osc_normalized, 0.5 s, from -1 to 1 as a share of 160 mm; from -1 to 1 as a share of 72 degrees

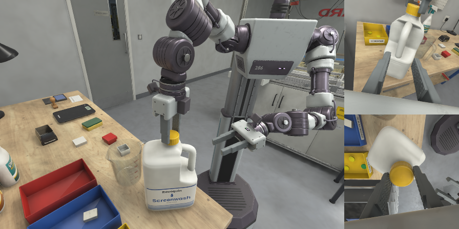R 521 -449 262, 0 0 -100, -86 50 0, 46. L 483 -297 197, 31 -91 -26, -95 -32 0, 44. Camera 909 -445 552, -87 0 -49, -2 100 3

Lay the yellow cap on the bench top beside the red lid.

[-0.001, 0.000, 0.002, 0.000, 0.000, 0.000, -0.28, 0.146, -0.375, -0.088, 0.007, 0.003, -0.011, 0.16]
